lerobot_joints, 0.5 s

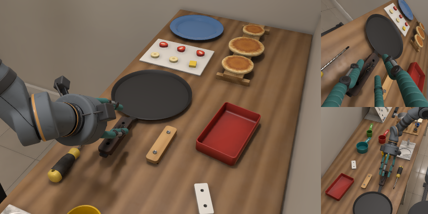R joints 93 -113 45 100 62 55 -57, 419 198 90, 0 75 -66, -2 66 75, 54. Torso joints 777. Camera 758 -301 647, -30 70 -65, 91 40 1
{"j1.pos": 92.8, "j2.pos": -112.6, "j3.pos": 44.7, "j4.pos": 100.0, "j5.pos": 61.6, "j6.pos": 54.6, "j7.pos": -56.9, "grip.pos": 42, "t1.pos": 777.4}

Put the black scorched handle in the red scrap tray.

{"j1.pos": 92.6, "j2.pos": -112.8, "j3.pos": 48.2, "j4.pos": 101.0, "j5.pos": 67.3, "j6.pos": 52.7, "j7.pos": -62.3, "grip.pos": 42, "t1.pos": 779.4}
